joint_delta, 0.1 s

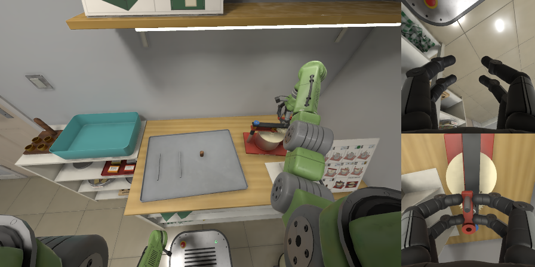R joints 28 47 44 17 53 -138 34, 605 -476 1101, 0 0 -100, 99 -16 0, 11, tips 18 -14 129, 18 13 129, -18 14 129, -18 -14 129. L joints -2 -17 -13 71 147 57 148, 130 255 546, -9 24 -97, -83 51 21, 40, tips 18 28 147, 18 -28 147, -18 -28 147, -18 28 147. Torso joints 781. Base. Camera 109 -7 1623, 64 -4 -77, -7 -100 0

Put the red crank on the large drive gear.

R500495502503498502498489t500506497i500491495m500490494r500511494 L500500500500500500500499i500500500m500500500r500501500 B500500500
